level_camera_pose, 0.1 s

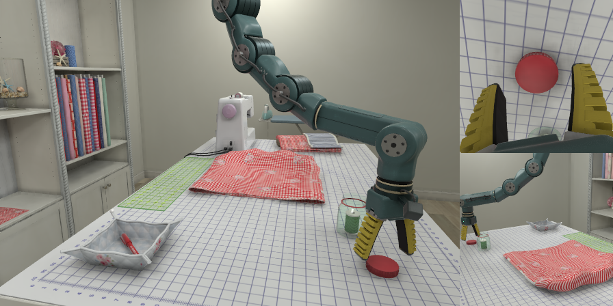R 317 355 581, 0 100 0, -98 0 -20, 80. Base. Camera 392, 0 24 97, 100 0 0
R579589395500600500402500480080 B500500500

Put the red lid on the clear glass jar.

R579594395500600500402500480080
